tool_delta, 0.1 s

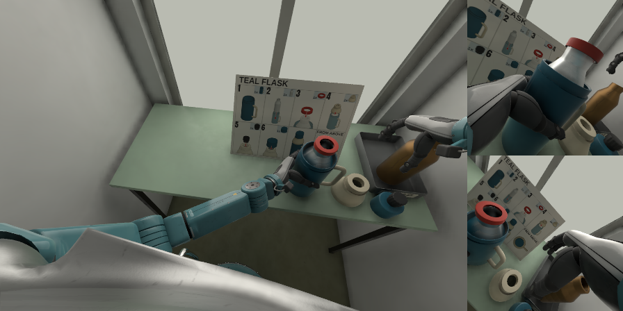R 404 385 278, 0 100 0, 0 0 100, 83, tips 15 -3 124, 24 96 125, 7 95 126. L 250 533 300, 95 31 -2, -3 0 -100, 96, tips 16 -1 126, 22 -116 115, 5 -115 122. Camera 643, 0 83 57, 100 0 0

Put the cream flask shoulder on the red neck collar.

R496500555500500507501t500500500i500500500m500500500 L497500501500500499488t500455497i500515505m498529503
